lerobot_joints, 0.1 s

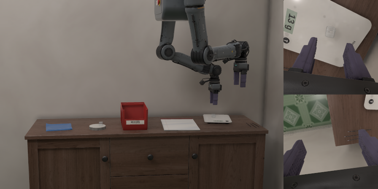R joints 7 -6 -38 90 0 -99 38, 390 34 1075, 0 0 -100, 0 100 0, 94. L joints -13 -4 13 89 3 -75 -15, 326 312 919, 0 0 -100, -2 100 0, 48. Torso joints 743. Base. Camera -409 -2116 1380, 11 98 -16, 99 -11 0
{"right_j1.pos": 7.5, "right_j2.pos": -5.9, "right_j3.pos": -38.3, "right_j4.pos": 89.7, "right_j5.pos": 0.5, "right_j6.pos": -99.3, "right_j7.pos": 38.2, "right_grip.pos": 100, "left_j1.pos": -13.0, "left_j2.pos": -3.8, "left_j3.pos": 12.7, "left_j4.pos": 88.9, "left_j5.pos": 3.3, "left_j6.pos": -75.1, "left_j7.pos": -15.4, "left_grip.pos": 51, "t1.pos": 742.9, "forward.pos": 0.0, "left.pos": 0.0, "turn_left.pos": 0.0}

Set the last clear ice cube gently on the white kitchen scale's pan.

{"right_j1.pos": 7.5, "right_j2.pos": -5.9, "right_j3.pos": -38.3, "right_j4.pos": 89.8, "right_j5.pos": 0.5, "right_j6.pos": -99.3, "right_j7.pos": 38.2, "right_grip.pos": 100, "left_j1.pos": -15.1, "left_j2.pos": -3.8, "left_j3.pos": 11.6, "left_j4.pos": 97.8, "left_j5.pos": 4.6, "left_j6.pos": -81.9, "left_j7.pos": -14.3, "left_grip.pos": 51, "t1.pos": 742.8, "forward.pos": 0.0, "left.pos": 0.0, "turn_left.pos": 0.0}
